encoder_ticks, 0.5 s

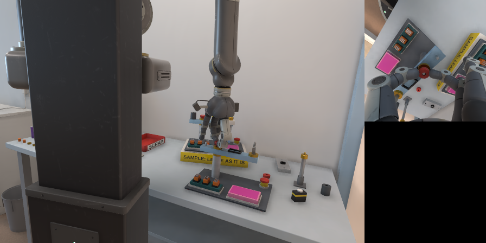R joints 49 38 3 138 -1 4 -73, 297 -240 136, 3 1 -100, 90 43 3, 20, tips 0 -25 157, 30 99 175, 0 18 159, -30 99 175. Torso joints 913. Base. Camera -499 -290 385, 95 22 -21, 23 -97 4
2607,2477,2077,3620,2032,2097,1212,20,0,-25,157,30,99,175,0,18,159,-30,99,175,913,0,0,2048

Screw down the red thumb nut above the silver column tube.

2546,2476,2024,3623,2384,2088,1616,5,0,-18,154,30,99,175,0,9,154,-30,99,175,913,0,0,2048
